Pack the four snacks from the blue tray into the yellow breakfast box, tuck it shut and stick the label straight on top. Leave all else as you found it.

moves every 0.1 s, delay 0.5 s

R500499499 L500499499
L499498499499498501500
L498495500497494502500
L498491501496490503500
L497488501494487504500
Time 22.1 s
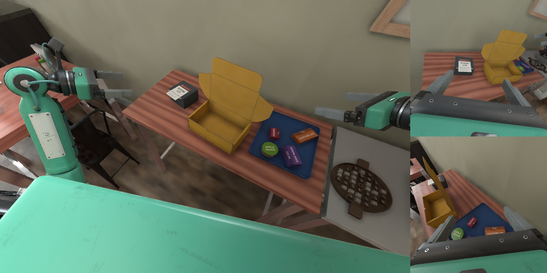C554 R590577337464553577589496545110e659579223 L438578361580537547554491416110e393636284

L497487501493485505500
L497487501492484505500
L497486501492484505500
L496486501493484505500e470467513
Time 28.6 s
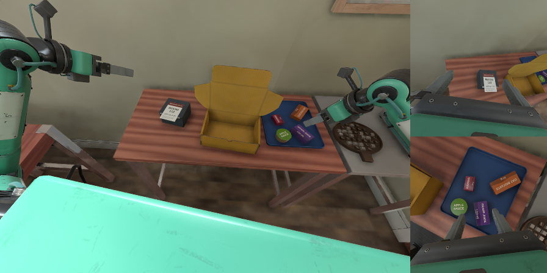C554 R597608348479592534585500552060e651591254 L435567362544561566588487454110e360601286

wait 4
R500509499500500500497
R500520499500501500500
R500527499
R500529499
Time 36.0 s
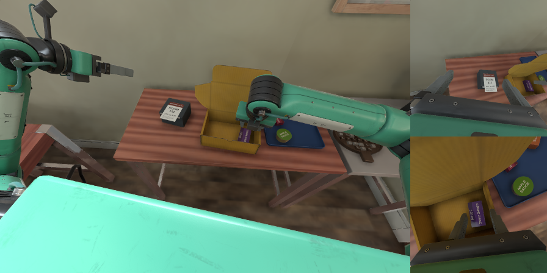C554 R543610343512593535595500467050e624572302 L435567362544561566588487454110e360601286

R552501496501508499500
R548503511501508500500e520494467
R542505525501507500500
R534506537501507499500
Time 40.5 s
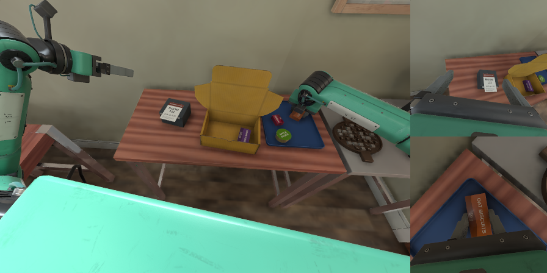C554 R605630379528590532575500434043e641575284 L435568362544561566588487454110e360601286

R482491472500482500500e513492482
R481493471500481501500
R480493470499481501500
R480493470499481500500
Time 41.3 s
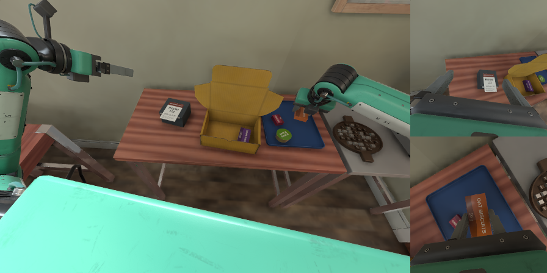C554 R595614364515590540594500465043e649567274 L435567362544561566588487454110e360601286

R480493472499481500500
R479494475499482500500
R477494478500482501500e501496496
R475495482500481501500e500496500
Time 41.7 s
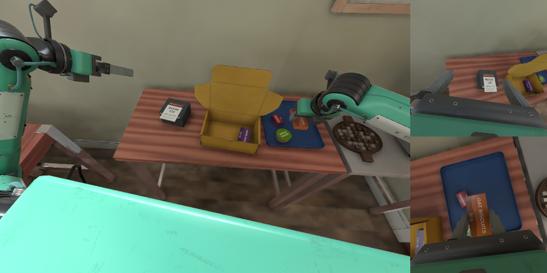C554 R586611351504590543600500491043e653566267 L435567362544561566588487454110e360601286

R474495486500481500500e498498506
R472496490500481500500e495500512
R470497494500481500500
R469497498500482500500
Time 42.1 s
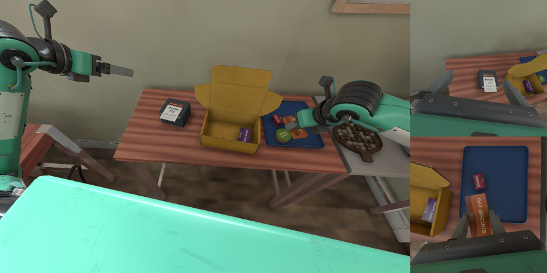C554 R577609340492590542598500519043e655565261 L435567362544561566588487454110e360601287

R467498501500482501500
R466499505500481501500
R466499506500481500500
R466499507500481500500
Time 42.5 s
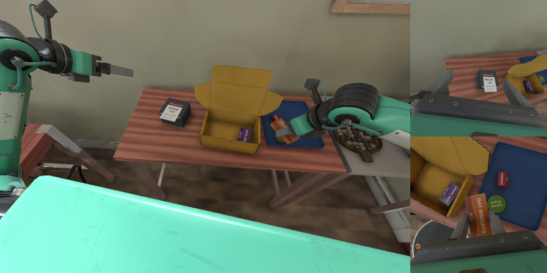C554 R566607335481590538589500546043e655564263 L435567362544561566588487454110e360601286

R465499507500481500500e479500531
R465499507500482500500e479500530
R466499507500482501500e478500528
R467499507500481501500e476503527
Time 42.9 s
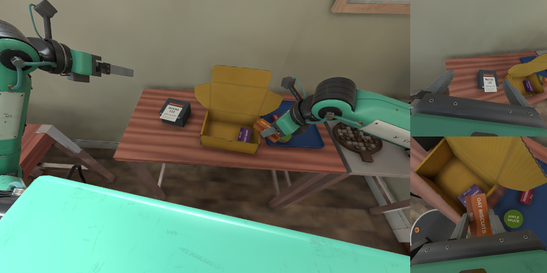C554 R551607336471590531573500569043e650565273 L435567362544561566588487454110e360601286

R467498507500481500500
R466499506500482500500
R470499506500484500500
R476499505500487501500
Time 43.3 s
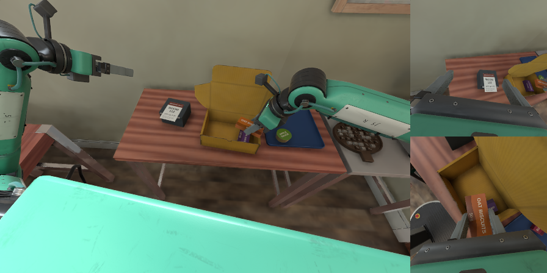C554 R536607339464591522551500586043e641566286 L435567362544561566588487454110e360601286

R485499503501491501500
R494499500
hold
R501499499500500500500
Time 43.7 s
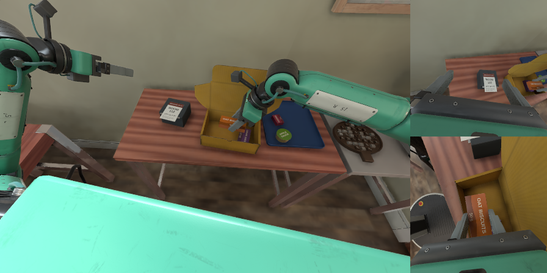C554 R522607343459591510526501597043e630567298 L435567362544561566588487454110e360601286

hold
hold
R501508499
R501519499
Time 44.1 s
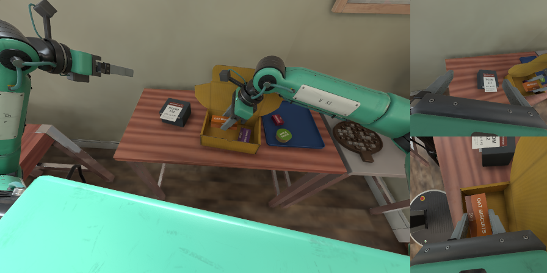C554 R516607344458590507515500599043e624568303 L435567361544561566588487454110e360601286

R502529499
R502535499
R501536499
R501534499
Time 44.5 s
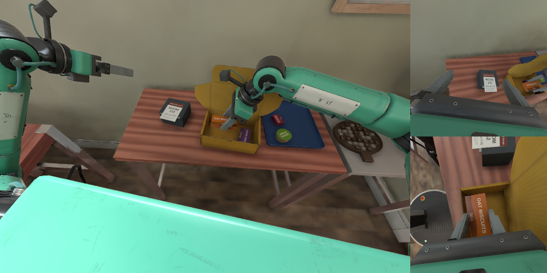C554 R516607344458590506515500599043e624568303 L435567362544561566588487454110e360601286

R500526499
R501516499e499505499
R501507499
R501501499
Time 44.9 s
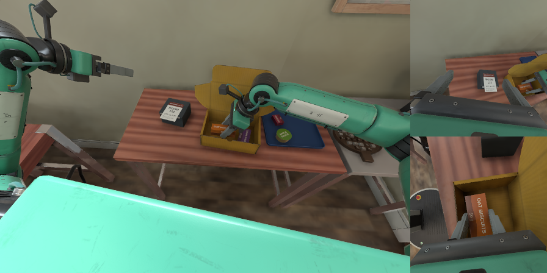C554 R516620344458590506515500599043e624574302 L435567362544561566588487454110e360601286

hold
hold
R501501499499500500510
R501501499499500500509
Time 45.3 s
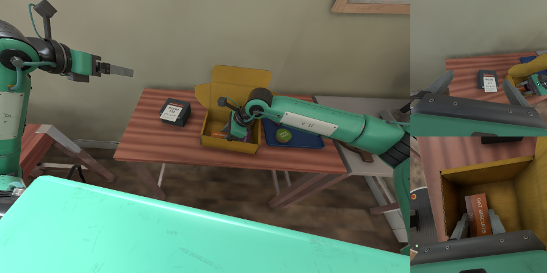C554 R516630344458590507515500599043e624580300 L435567362544561566588487454110e360601286

hold
hold
R501494499
R501482499
R500466499
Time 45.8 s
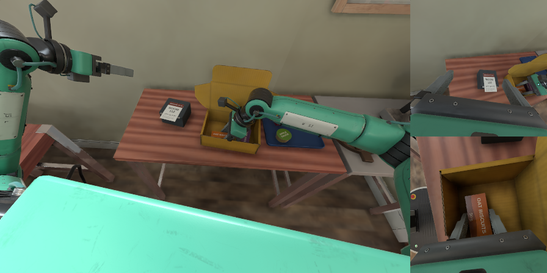C554 R516630344458590506515500599052e624579300 L435567362544561566588487454110e360601286

R500454499
R505454498501504500500
R514463498501510500500
R522476498501515501500
R527488497501517501500
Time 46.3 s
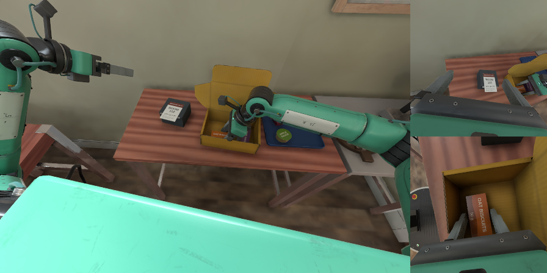C554 R517627344458590506515500599052e624578301 L435567362544561566588487454110e360601286

R528496497501518501500
R528498497501519501500
R527499497502519501500
R528499497502519501500
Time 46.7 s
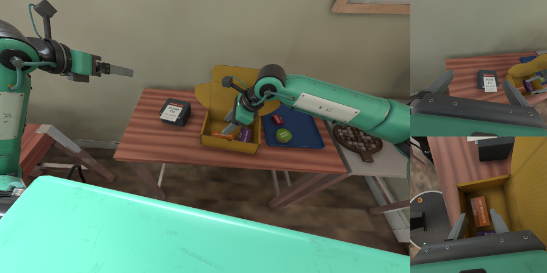C554 R519610344458590510522499598052e627569301 L435567362544561566588487454110e360601286

R528500497501519501500
R528500497501519501500e515498480
R528500497501519501500e516497479
R528500497502519501500
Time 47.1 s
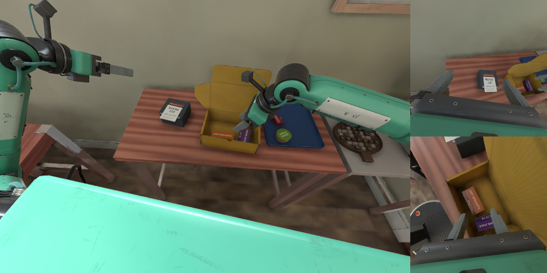C554 R531607343461589522547499588052e636567292 L435567362544561566588487454110e360601286

R528501497502518500500
R529502498501518500500
R529502499501519501500
R528503499501519501500
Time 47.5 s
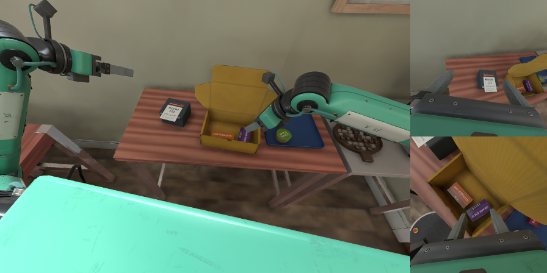C554 R542607342468588534570498571052e643567283 L435567362544561566588487454110e360601286

R527505499501519501500
R527506500502519501500
R528508501502519501500
R528509501501519500500e505502489
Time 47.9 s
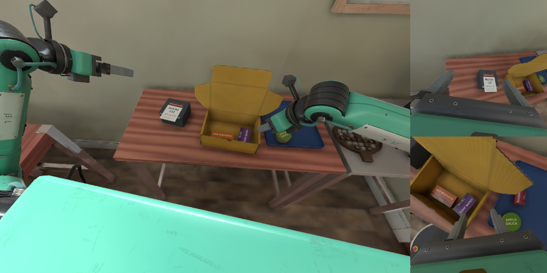C554 R555607341477587543587498550052e649567274 L435568362544561566588487454110e360601286

R525508501501517500500e504499492
R520506500501514500500e503502493
R513504500501509500500e501503496
hold
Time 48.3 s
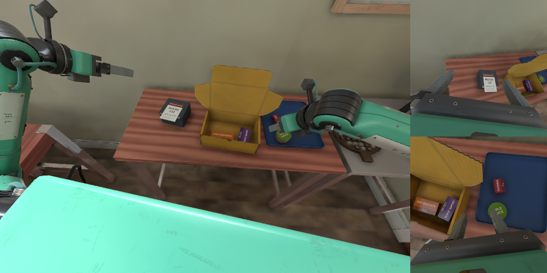C554 R566609342489586550597499523052e652568267 L435568362544561566588487454110e360601286

R501500499500501500500
hold
hold
R499509504500500500523
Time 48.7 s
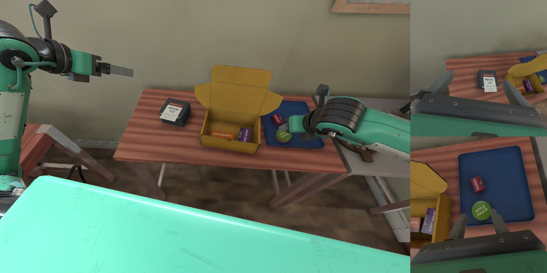C554 R577613342501585552600500498052e654569263 L435567362544561566588487454110e360601286

R498519509
R498526510
R499528507
R499526503
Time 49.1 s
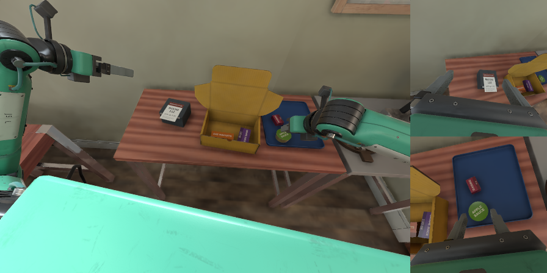C554 R578614342503585553600500495052e654570262 L435568362544561566588487454110e360601286

R500520501
R500511499
hold
hold
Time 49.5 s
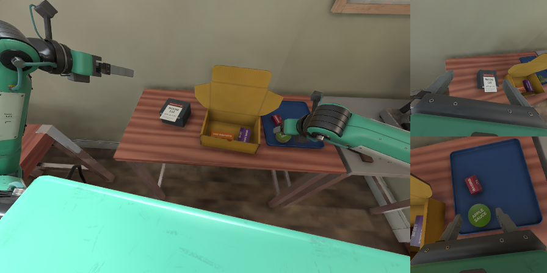C554 R578622346503585552600500495075e653573264 L435568362544561566588487454110e360601286

hold
R500499499500500500495
hold
R500499500500500500495
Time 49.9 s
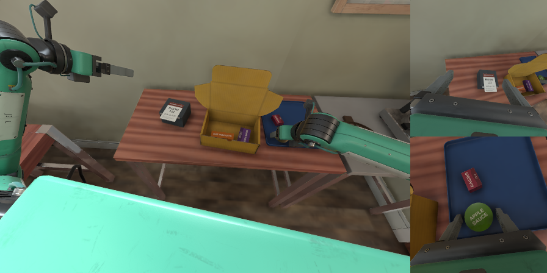C554 R578630347503585552600500495075e652577264 L435568362544561566588487454110e360601286

hold
R500499499500500500495
hold
R500500499500500500495
hold
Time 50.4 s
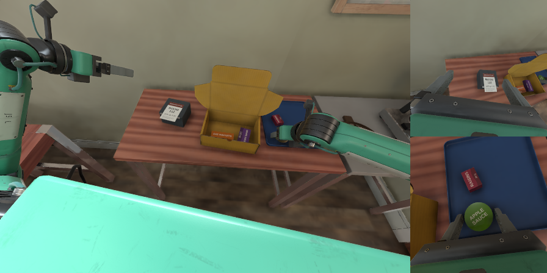C554 R578630347503585552600500495070e652577264 L435568362544561566588487454110e360601286

R500500499500500500495
hold
R501493499
R501480499e502489502
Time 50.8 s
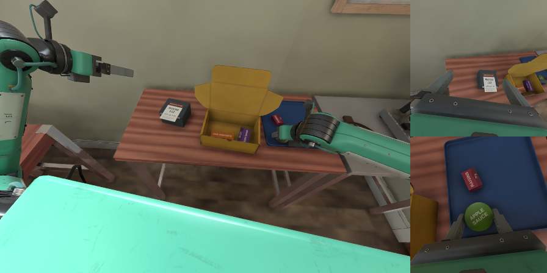C554 R577630347503585552600500495060e652577264 L435568362544561566588487454110e360601286

R496466497e502484505
R489457492501499500500e500483508
R478458489
R466465488500499500500
R456475493500498500500
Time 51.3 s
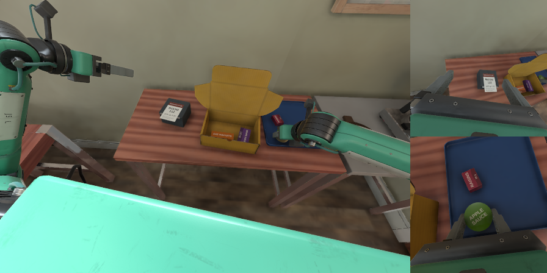C554 R578628346503585552600500495055e652577264 L435568362544561566588487454110e360601286

R450486500
R447493505500499500500e462502552
R446497509500498500500e458501550
R446498510e456502546
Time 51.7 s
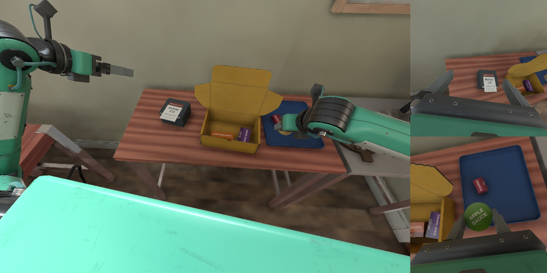C554 R571611343502585553600500496055e652570268 L435567362544561566588487454110e360601287

R447499510500498500500
R447499510
R447499510
R453499509501499500500
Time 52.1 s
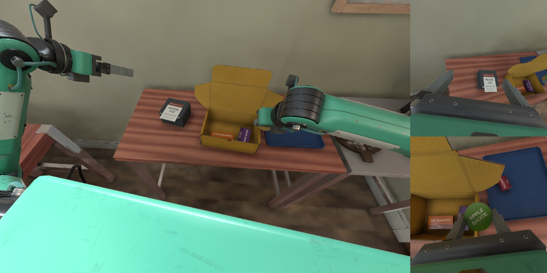C554 R549606344501585553600500498055e639570287 L435567362544561566588487454110e360601286

R462499507501498500500
R475499504
hold
hold
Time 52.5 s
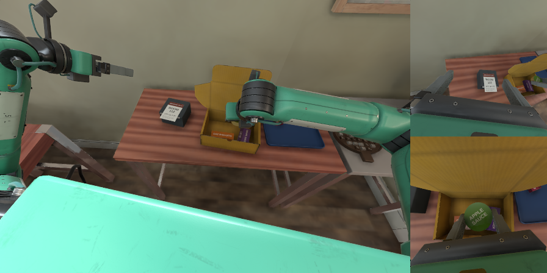C554 R526606348500585552600500500055e620571306 L435567362544561566588487454110e360601286

R501499499500500501500
hold
R501503503
R503510511
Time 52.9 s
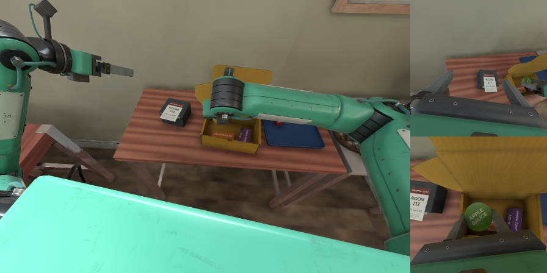C554 R512606351500585552600499501055e604572314 L435567361544561566588487454110e360601286

R504519517
R504529519
R503536515e500514496
R502538508
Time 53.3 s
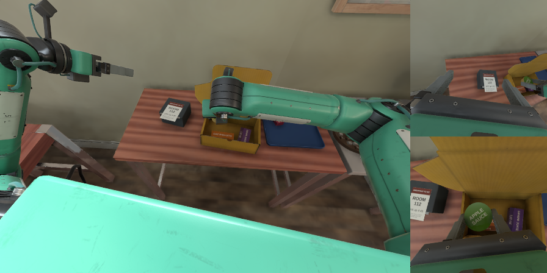C554 R511606351499585552600500502055e604572315 L435567362544561566588487454110e360601286

R501533501
R500524499
R500513498
R500505499
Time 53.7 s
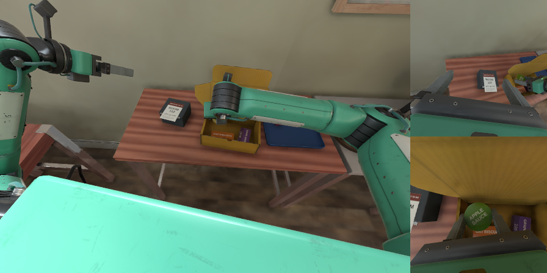C554 R513616359499585552600500501055e604576313 L435567362544561566588487454110e360601286

hold
R501500499
hold
R501500499500500500510
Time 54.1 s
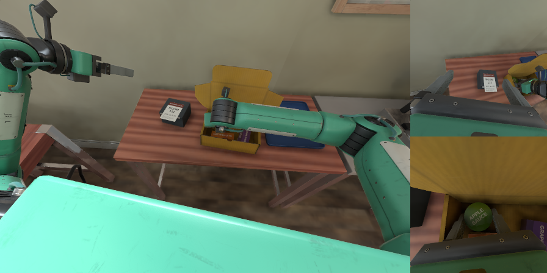C554 R513629360499585552600500501055e604583311 L435568361544561566588487454110e360601286

R501500499500500500509
hold
hold
R500492499
R500479499
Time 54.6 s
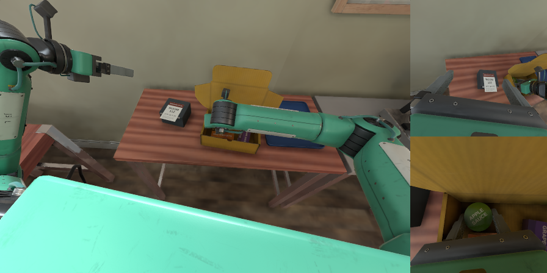C554 R513630360499585553600500502055e604584311 L435568362544561566588487454110e360601286

R500466495
R499456488
R504455481500499500500
R514462475500498500500
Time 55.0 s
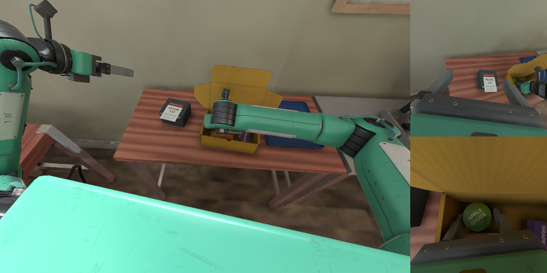C554 R513630360499585553600500502064e604584311 L435568362544561566588487454110e360601286

R530475476500497500500
R544488481500495500500e547490474
R553497486500495500500
R555500488500495500500
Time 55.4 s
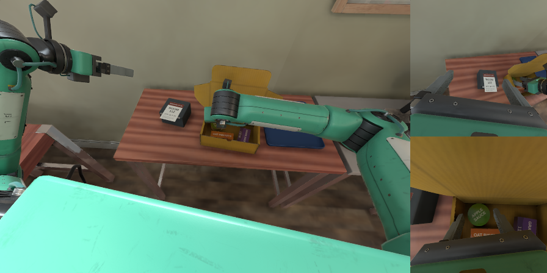C554 R513617358499585553600500501064e604578313 L435568361544561566588487454110e360601286

R553500488500495500500
R553500488500494500500
R554500491500494500500e546492445
R554502496500495500500e540491445
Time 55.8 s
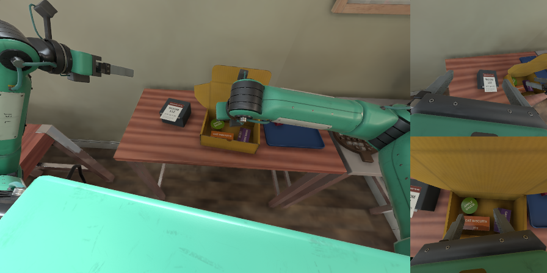C554 R524606349496585553600500507064e617572307 L435568362544561566588487454110e360601286

R552504507500496500500e530492452
R547507519500497500500
R541510531
R535512539
